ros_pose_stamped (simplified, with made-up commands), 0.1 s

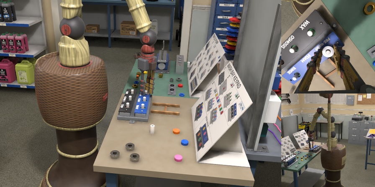R 440 -29 887, -1 0 -100, 50 87 -1, 34. Base. Camera 736 -1305 1498, -22 87 -43, 97 26 2
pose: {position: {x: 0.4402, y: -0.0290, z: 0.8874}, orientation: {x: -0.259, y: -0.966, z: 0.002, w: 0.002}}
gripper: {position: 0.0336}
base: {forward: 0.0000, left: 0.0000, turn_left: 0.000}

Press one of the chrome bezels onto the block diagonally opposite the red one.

pose: {position: {x: 0.4396, y: -0.0283, z: 0.8861}, orientation: {x: -0.259, y: -0.966, z: 0.002, w: 0.001}}
gripper: {position: 0.0486}
